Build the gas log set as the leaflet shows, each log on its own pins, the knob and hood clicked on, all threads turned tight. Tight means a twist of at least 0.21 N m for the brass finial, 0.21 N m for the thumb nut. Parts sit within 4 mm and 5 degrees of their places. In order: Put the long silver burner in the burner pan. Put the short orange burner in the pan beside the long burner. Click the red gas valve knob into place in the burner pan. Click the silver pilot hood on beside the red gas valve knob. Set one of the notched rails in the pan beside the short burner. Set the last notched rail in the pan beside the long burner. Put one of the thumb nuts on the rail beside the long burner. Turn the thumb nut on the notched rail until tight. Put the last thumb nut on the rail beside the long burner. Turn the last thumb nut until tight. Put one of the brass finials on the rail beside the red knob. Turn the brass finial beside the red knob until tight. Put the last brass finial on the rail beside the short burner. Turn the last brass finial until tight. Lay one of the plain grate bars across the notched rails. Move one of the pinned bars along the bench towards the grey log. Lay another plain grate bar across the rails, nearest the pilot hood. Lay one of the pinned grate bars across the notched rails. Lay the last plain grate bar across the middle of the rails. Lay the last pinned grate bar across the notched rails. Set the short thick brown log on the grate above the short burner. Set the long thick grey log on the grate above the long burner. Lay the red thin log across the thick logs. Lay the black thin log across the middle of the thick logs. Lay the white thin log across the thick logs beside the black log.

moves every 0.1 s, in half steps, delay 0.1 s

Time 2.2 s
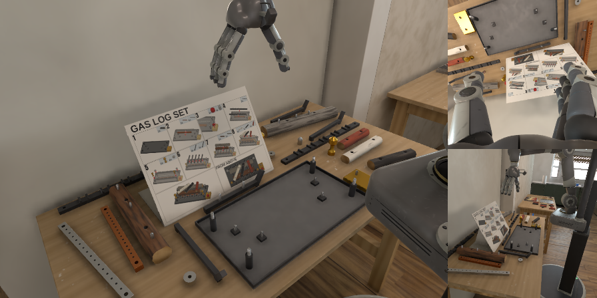C532 R510568438500600500406500465152t500408676i530590678m500590678r470590678e595487389

R499500498 B500500564
B500500568
B500500569
B500500566
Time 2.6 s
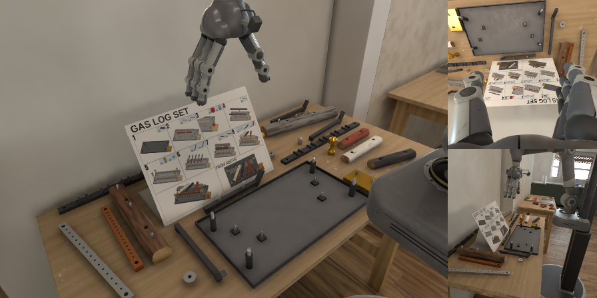C532 R496568413500600500415500447152t500408676i530590678m500590678r470590678e589487384

B500500560
B500500551
B500500539
B500500525
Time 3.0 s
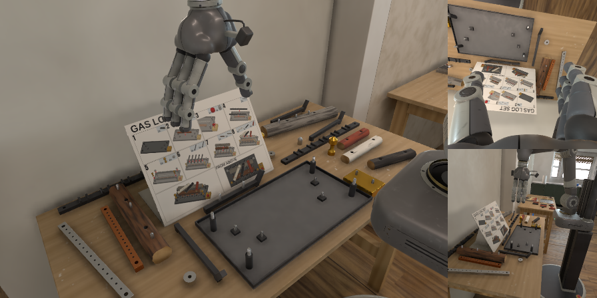C532 R488568391500600501426500433152t500408676i530590678m500590678r470590678e585487378

R502500504 B501500510
B510500501
B524500498
B537500499
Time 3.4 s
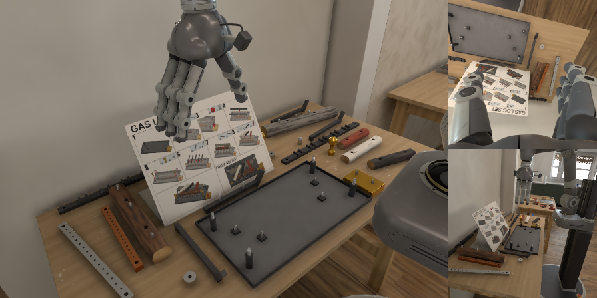C532 R486567389500600501428500430152t500408676i530590678m500590678r470590678e582487381

B542500499
B536500500
R502498499 B522500500
hold
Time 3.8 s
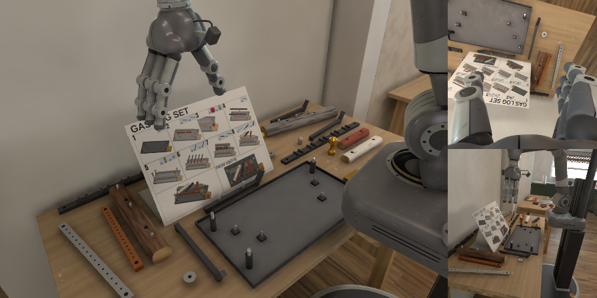C532 R473568402500600500428500431152t500408676i530590678m500590678r470590678e571487392

hold
hold
hold
hold
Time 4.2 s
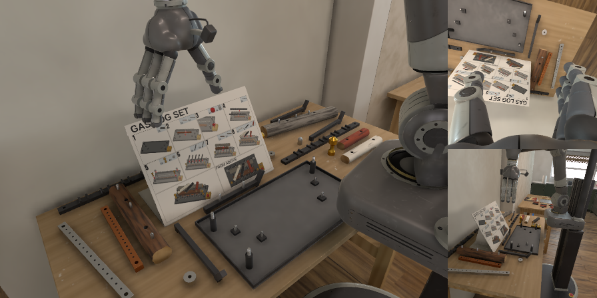C532 R474568402500600500428500431152t500408676i530590678m500590678r470590678e571487392

hold
hold
hold
R490512498t500503500i500497500m500497500r500497500
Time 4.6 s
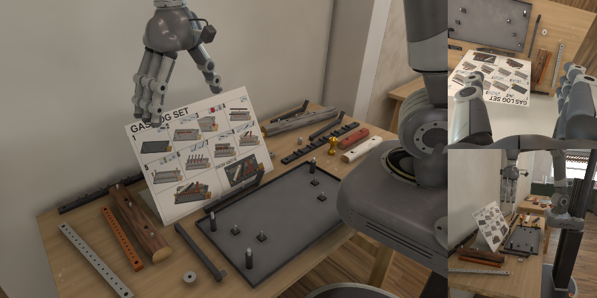C532 R473568402500600500428500431152t500408676i530590678m500590678r470590678e571487392

R477528492t500511500i500489500m500489500r500489500
R458550487t500511500i500488500m500488500r500488500
R443568482500498500500t500510499i500489499m500489499r500489499
R433580480t500508499i500490499m500490499r500490499
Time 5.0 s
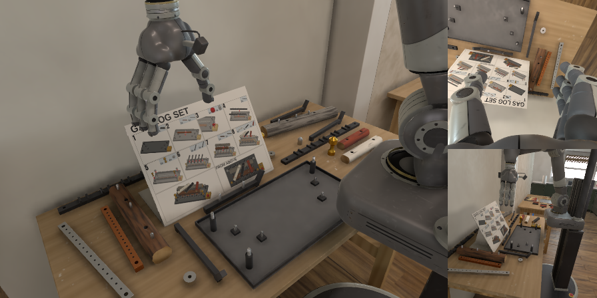C532 R467576400500600500428500430138t500418677i530579679m500579679r470579679e561491395

R427588476499498503500t500507500i500489500m500489500r500489500
R425592475t500506500i500488500m500488500r500488500
R425590475499498503500t500507500i500488500m500488500r500488500
R423590476499496503500t500508500i500488500m500488500r500488500
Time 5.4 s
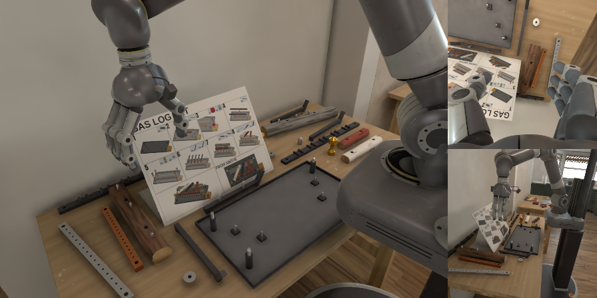C532 R451596394501600500429500430116t500426676i530565678m500565678r470565678e543501398

R423592476t500509499i500488500m500488500r500488500
R424592478500498504500t500509499i500488500m500488500r500488500
R425590477498498505500t500510500i500488500m500488500r500488500
R425590475t500510500i500488500m500488500r500488500
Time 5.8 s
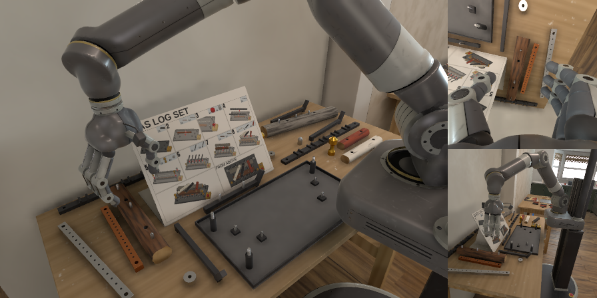C532 R433616389500600499430499428092t500435676i530551678m500551678r470551678e525517398

R423592476499498503500t500511500i500488500m500488500r500488500
R423592476t500511500i500488500m500488500r500488500
R425590477499498503500t500510500i500488500m500488500r500488500
R431580479500498504500t500512500i500488500m500488500r500488500
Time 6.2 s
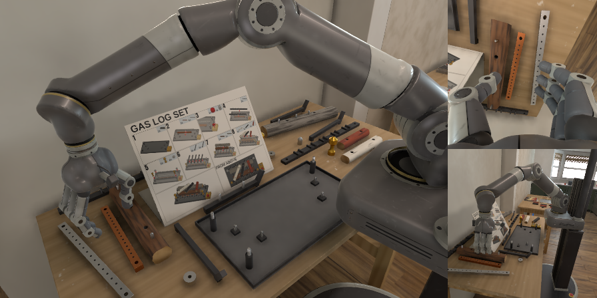C532 R417636383500600498431499427067t500447676i530537678m500537678r470537678e509540394

R440570481500498504500t500512500i500495500m500495500r500495500
R458550487t500512500i500495500m500495500r500495500
R474532494t500512500i500497500m500497500r500497500
R486512497t500512500
